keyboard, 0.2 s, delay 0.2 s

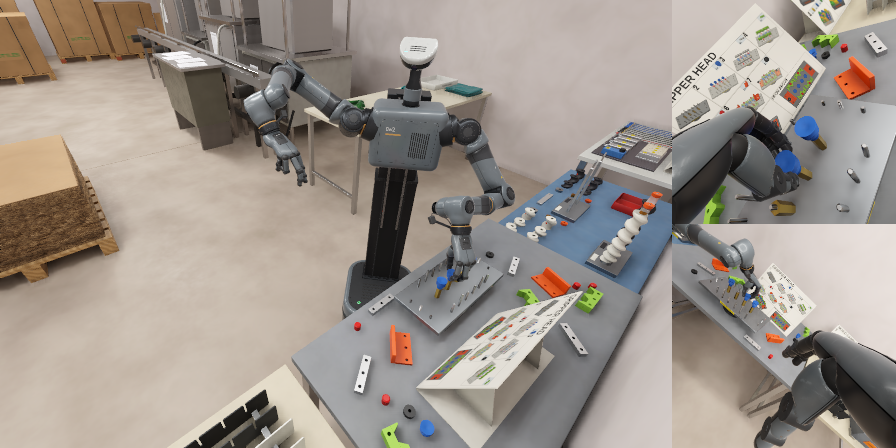R -137 492 901, 0 100 -1, 72 -1 -69, 96, tips 17 -13 122, 29 106 123, 6 107 125, -13 40 67. L 407 758 733, -3 100 4, -16 -4 99, 24, tips 16 -25 124, 25 -67 125, 6 -65 125, -14 -42 57. Base. Camera 898, 1 61 79, 100 -2 0

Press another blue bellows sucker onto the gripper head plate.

L> z10 thumb 0 5 0 index 1 -5 0 middle 0 -5 0 ring 0 1 2
